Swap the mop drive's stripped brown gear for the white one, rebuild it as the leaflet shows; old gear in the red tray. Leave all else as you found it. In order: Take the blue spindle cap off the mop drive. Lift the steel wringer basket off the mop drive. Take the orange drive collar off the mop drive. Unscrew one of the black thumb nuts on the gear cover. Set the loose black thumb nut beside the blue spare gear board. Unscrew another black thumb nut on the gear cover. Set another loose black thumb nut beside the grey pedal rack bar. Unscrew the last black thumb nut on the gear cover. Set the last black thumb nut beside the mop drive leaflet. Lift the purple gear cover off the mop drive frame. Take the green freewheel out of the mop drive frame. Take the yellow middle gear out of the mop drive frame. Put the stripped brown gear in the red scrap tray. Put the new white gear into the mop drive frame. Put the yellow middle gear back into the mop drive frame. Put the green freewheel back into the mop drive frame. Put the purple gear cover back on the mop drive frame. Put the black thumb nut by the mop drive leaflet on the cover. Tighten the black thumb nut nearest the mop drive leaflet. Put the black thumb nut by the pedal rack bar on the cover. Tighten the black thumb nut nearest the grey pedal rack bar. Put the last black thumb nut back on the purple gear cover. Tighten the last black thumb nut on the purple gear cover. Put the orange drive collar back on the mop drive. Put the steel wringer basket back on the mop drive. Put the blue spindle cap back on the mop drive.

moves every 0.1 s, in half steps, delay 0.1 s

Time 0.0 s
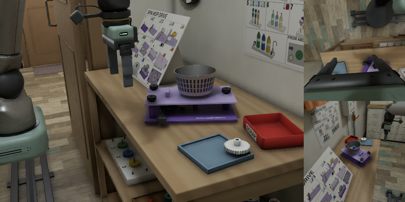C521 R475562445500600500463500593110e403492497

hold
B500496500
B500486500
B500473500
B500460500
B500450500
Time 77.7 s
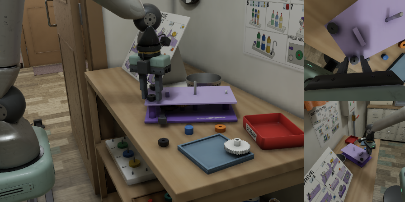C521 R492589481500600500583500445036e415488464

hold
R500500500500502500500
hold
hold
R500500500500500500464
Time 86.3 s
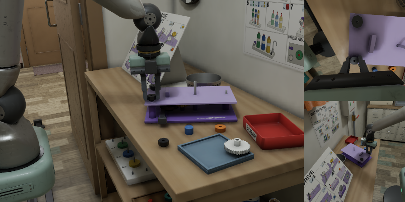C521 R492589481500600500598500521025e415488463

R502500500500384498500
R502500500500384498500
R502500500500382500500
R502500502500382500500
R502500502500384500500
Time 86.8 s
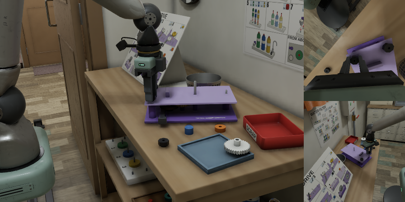C521 R492589481500600500524500597025e415488462

R502500502500384500500
R502500502500382500500
R502500502500382500500
R502500502500384500500
R503500504500382500500
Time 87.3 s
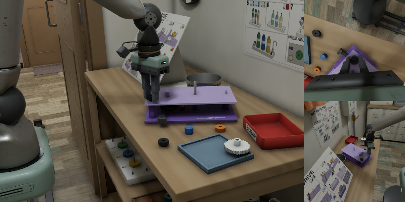C521 R492589481499600500424500564025e415488461

R503500504502382498500
R503500504502384498500e502500487
R503500504500384500500
R501500504502382500500
R501500504502382500500
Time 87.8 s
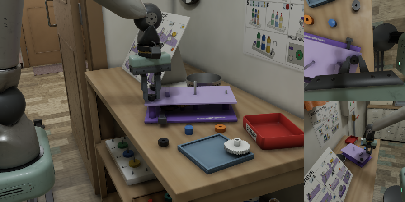C521 R492589481500600500409499459025e416488459

R501500504500382500500
R500500502500386500500
R500500502502400500500
R500500502500420500500
R500500502500454500500
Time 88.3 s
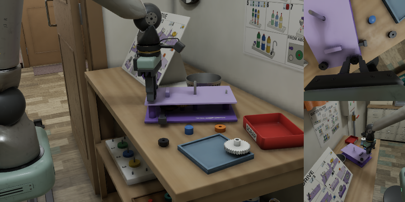C521 R492589481500600500487500401025e416488457

hold
hold
hold
R500500502500500500511
hold
hold
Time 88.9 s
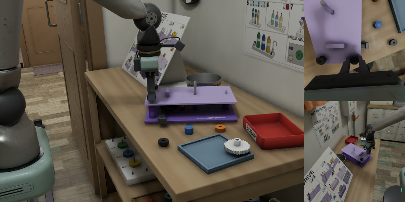C521 R492589481500600500500500400027e416488457

hold
R500500500500514500500
R500500500500538500500
R500500500500564500500
R500500498500592500500
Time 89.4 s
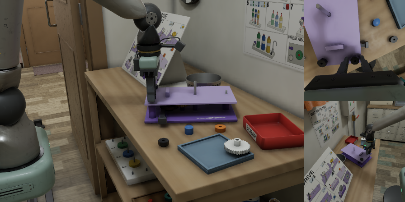C521 R493589481500600500480500402036e416488457

R500500498500608500500
R498500500500614500500
R500500500500614500500
R500500500500614500500
R500500500500614500500
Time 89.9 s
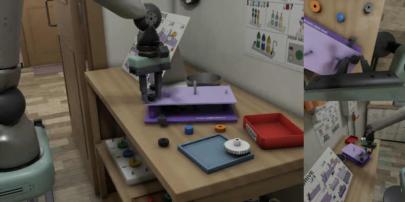C521 R492589481500600500406500467036e416488459

R500500500500614500500
R500500500500614500500
R500500500500614500500
R500500500500614500500
R500500500500614500500
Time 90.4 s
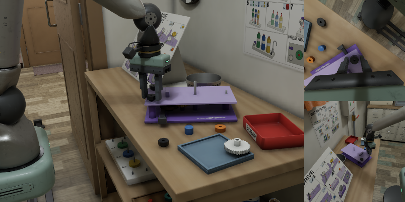C521 R492589481500600500420500560036e415488461

R500500500500614500500
R500500500500614500500
R500500500500614500500
R500500500500614500500
R500500500500600500500
